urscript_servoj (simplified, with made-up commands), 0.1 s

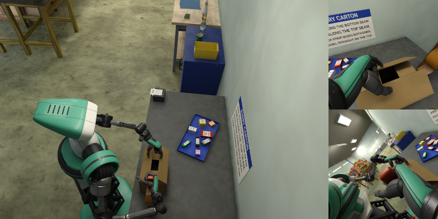R joints -27 26 47 117 132 -103 18, 205 -295 1183, -43 90 -4, 90 43 -1, 0, tips 18 18 128, 19 35 74, 6 33 74, -8 28 72, -23 27 71. L joints 39 9 -55 102 45 -68 36, 369 -180 1060, -31 -39 -87, -78 63 0, 48, tips 15 -4 125, 15 -89 125, 6 -44 74, -10 -40 66, -22 -39 59. Torso joints 402. Base. Camera -45 -830 2457, 38 53 -76, 83 -56 3
right: servoj([-0.4797, 0.4539, 0.8173, 2.0407, 2.3002, -1.7925, 0.3111])
right: rq_move(254)
right: set_thumb([0.018, 0.018, 0.128])
right: set_index([0.019, 0.035, 0.074])
right: set_middle([0.006, 0.033, 0.074])
right: set_ring([-0.008, 0.028, 0.072])
right: set_little([-0.023, 0.027, 0.071])
left: servoj([0.6785, 0.1569, -0.9632, 1.7823, 0.7863, -1.1911, 0.6286])
left: rq_move(129)
left: set_thumb([0.015, -0.004, 0.125])
left: set_index([0.015, -0.089, 0.125])
left: set_middle([0.006, -0.044, 0.074])
left: set_ring([-0.010, -0.040, 0.066])
left: set_little([-0.022, -0.039, 0.059])
set_torso([0.402])
set_base([0.000, 0.000, 0.0000])

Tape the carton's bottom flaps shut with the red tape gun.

right: servoj([-0.4809, 0.4576, 0.8212, 2.0464, 2.2959, -1.7917, 0.3124])
right: rq_move(255)
right: set_thumb([0.021, 0.030, 0.127])
right: set_index([0.019, 0.035, 0.070])
right: set_middle([0.005, 0.033, 0.068])
right: set_ring([-0.008, 0.028, 0.068])
right: set_little([-0.025, 0.025, 0.060])
left: servoj([0.6701, 0.1631, -0.9659, 1.7829, 0.7842, -1.1814, 0.6227])
left: rq_move(141)
left: set_thumb([0.015, -0.009, 0.125])
left: set_index([0.015, -0.083, 0.125])
left: set_middle([0.006, -0.044, 0.075])
left: set_little([-0.021, -0.039, 0.060])
set_base([0.000, 0.000, 0.0006])
